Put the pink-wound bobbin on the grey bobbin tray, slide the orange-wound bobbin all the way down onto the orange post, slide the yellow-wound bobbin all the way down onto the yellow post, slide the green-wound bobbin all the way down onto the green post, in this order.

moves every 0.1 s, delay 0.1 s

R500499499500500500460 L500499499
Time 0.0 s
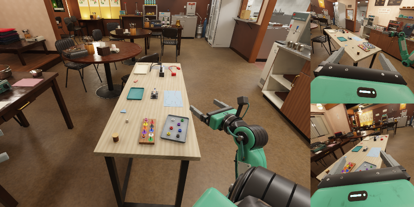C534 R550593383459508591591501541110e572660274 L391587326571508570570502429110e393637224

R497500502500499499460
R491502506499497498460
R483505512497493497460
R476508518495491495465
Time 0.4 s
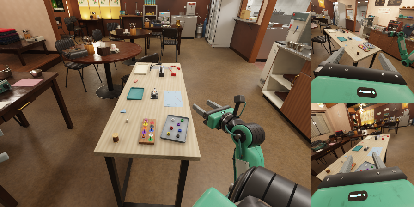C534 R547594385457510589590500544051e573660276 L391587326571508570570502429110e393637224

R469511523494488494500 L501499499
R463513527494486493500
R460513529493485492500
R460513530493485492500
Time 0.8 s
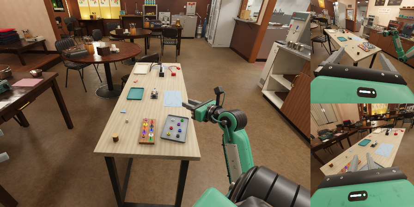C534 R532599396442522579580497560027e578656290 L391587326571508570570502429110e393637223

R460514530493484492500
R460514529493484492500e503477549
R461515528493485491500e498477548
R462517528492485491500e495476547
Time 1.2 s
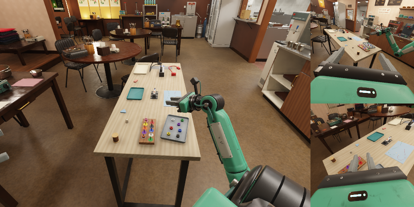C534 R515606409430538560564495577027e582648310 L391587326571508570570502429110e393637223

R466524524492485492500e493478539
R472532519493485493500e491483529
R481534512495487493500e492489519
R490531505496489494500e495493511
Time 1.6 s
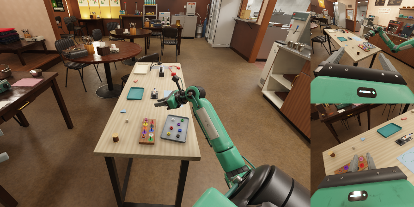C534 R501618419424552539545498590027e579639326 L391587326571508570570502429110e394637223

R496522500497493497500
R498513498498496498500
R499506498
R500501499
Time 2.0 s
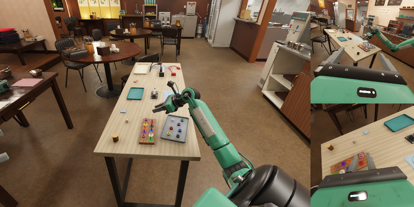C534 R499627420424558529536500593027e578637329 L391587326571508570570502429110e394637223

hold
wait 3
R500498498
R500497497
hold
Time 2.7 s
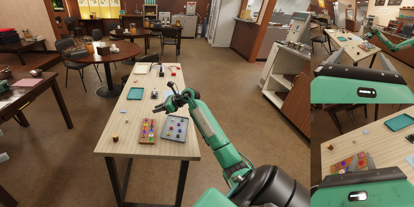C534 R499628420424558529536500593027e578637329 L391588326571508570570502429110e394637223

hold
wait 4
R495502500
R488506501
R480511502
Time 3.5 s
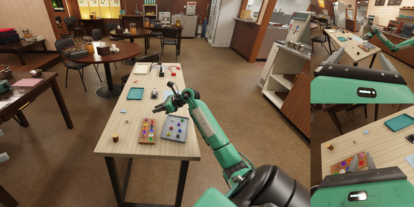C534 R499628420424558529536500593027e578637329 L391587326571508570570502429110e393637223

R475515503
R476520503499500500500
R480523502e482508499
R489523500e487509495
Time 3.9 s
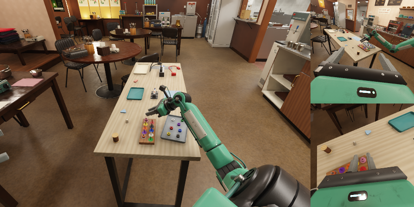C534 R489635422424558529536500593027e572639330 L391588326571508570570502429110e394637223

R496522499
R500514499
R501508499
hold
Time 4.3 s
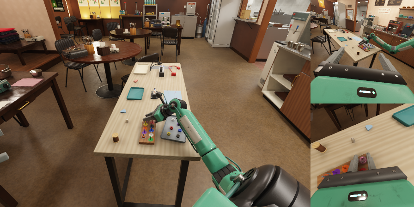C534 R486644422424558529536501593027e569642328 L391587326571508570570502429110e394637223

hold
hold
R500499499501500500473
hold
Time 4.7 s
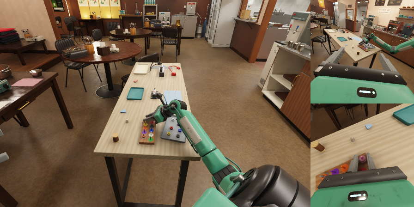C534 R486645422424558529536501593027e569642328 L391587326571508570570502429110e394637223

R500499499500500500500
hold
R500496499
R500491498
R500485498
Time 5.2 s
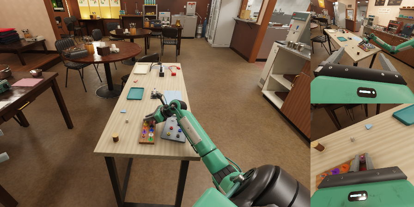C534 R486645422424558529536500593019e569642328 L391587326571508570570502429110e394637223

R500481498
R504482499500502500500
R511486498500506500500
R520493497500511500500e508507487
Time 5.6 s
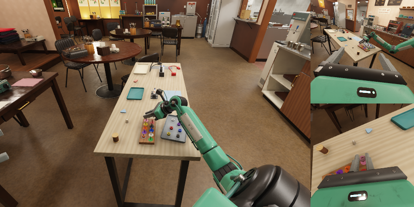C534 R487638422424558530537500593019e570640329 L391587326571508570570502429110e394637223

R527499496500514500500
R532502496500516500500
R533504496500517500500
R532505496500517500500
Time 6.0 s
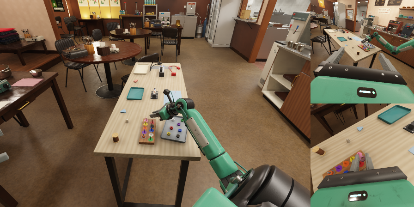C534 R498638421431558544554501584019e576643322 L391587326571508570570502429110e394637223

R532505496500516500500
R532506496501516500500e502512476
R531507496501516500500e498513477
R527507496500514500500e497510480
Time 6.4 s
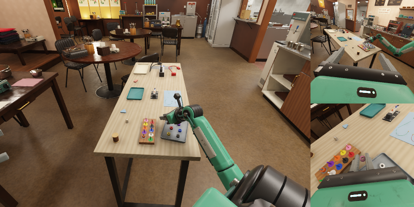C534 R512640420444558560573500568019e580648311 L391587326571508570570502429110e393637223

R522506496500511500500
R515505497500508500500
R507504498500505500500
R503502499500503499500
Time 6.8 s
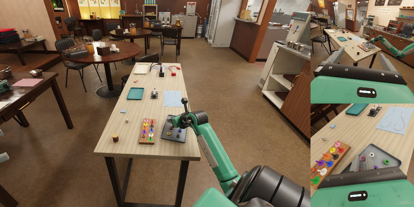C534 R522644419455558568584501555019e579652304 L391588326571508570570502429110e393637223

hold
hold
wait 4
R500500499
R500502499
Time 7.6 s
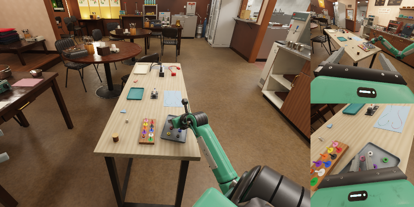C534 R522645419457558569585500553019e578652303 L391588326571508570570502429110e394637223

R500503499
R500503499
R500504499
R500504498
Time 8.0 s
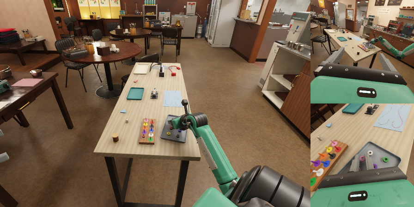C534 R522646419457558569585500553019e578653302 L391588326571508570570502429110e394637223

R500504498
R500503499
R500502499
hold
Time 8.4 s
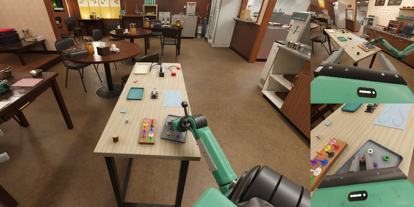C534 R522649419457558569585500553019e578653301 L391588326571508570570502429110e394637223

hold
R500500499500500500510
R500500499500500500508
hold
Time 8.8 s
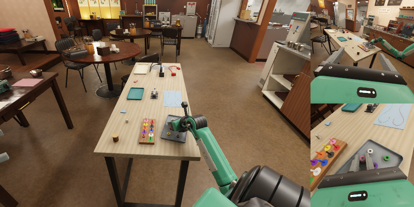C534 R522649419457558569585500553029e578653301 L391588326571508570570502429110e394637223

hold
R500494499
R500487499
R496483496500499500500
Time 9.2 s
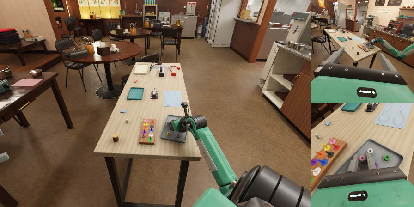C534 R522648419457558569585500553027e578653301 L391588326571508570570502429110e394637223

R487484489500497500500
R476486481499496500500
R466488474499495499500
R460490470499493499500
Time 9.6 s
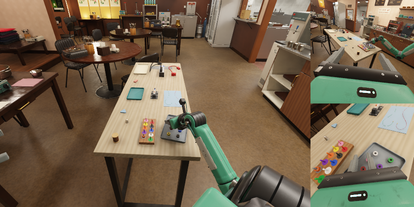C534 R517642415455558567583500556027e578652303 L391588326571508570570502429110e393637223

R458491468499493499500e485506500
R458492468499493499500e482506500
R458494468499493499500e482505501
R464495472499494500500e485504502
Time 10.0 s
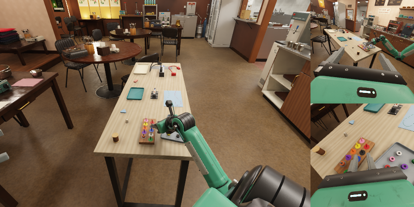C534 R499639401449560562577500563027e572655303 L391587326571508570570502429110e394637223

R471497477499495500500e487504501
R480500484499496500500
R489502491
R495502495500498500500
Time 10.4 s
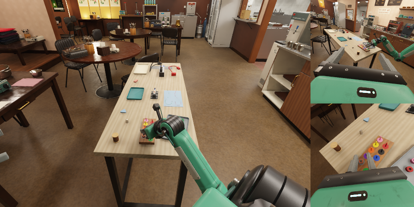C534 R486638392446561557572500569027e567656303 L391587326571508570570502429110e394637223

R499500497500499500500
hold
hold
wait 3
R500503500
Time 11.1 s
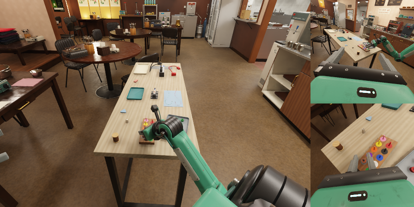C534 R485638391445561556572500570027e567656302 L391587326571508570570502429110e394637223

R500507501
R500510500
R500512499
R500511499
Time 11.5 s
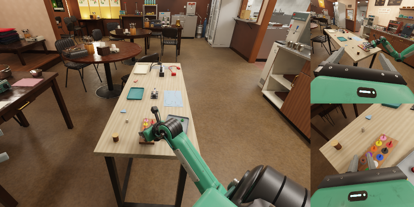C534 R485641391445561556572500570027e567657301 L391587326571508570570502429110e394637223

R501507499
R501503499
R500500499
hold
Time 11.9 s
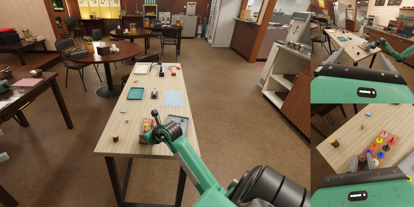C534 R485645391445561556571500570027e568657299 L391587326571508570570502429110e394637223

hold
R500499499500500500473
hold
hold
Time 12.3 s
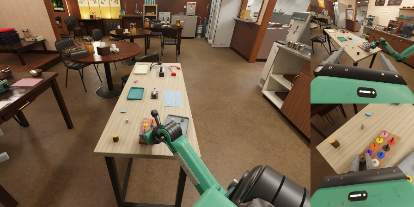C534 R485645391445562556571500570020e568657299 L391587326571508570570502429110e394637223

hold
R501498499
R501494499
R500488499
R500483499
